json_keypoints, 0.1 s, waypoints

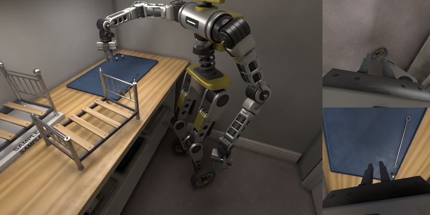R 477 -333 958, 1 -1 -100, -94 34 -1, 18. L 49 350 512, 0 0 -100, 71 -71 0, 30. Base. Camera 592 793 1430, -30 -73 -62, -92 38 0
{"right": {"points": [475.8, -332.0, 1077.8, 494.8, -339.1, 958.0, 458.9, -326.0, 957.6]}, "left": {"points": [49.2, 349.8, 632.4, 67.1, 332.1, 512.4, 31.6, 367.6, 512.4]}, "base": [0.0, 0.0, 0.000]}

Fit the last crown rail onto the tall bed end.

{"right": {"points": [411.2, -288.3, 1031.3, 427.2, -298.8, 911.3, 395.3, -277.9, 911.3]}, "left": {"points": [50.5, 349.7, 632.3, 67.9, 331.7, 512.3, 32.8, 367.7, 512.3]}}
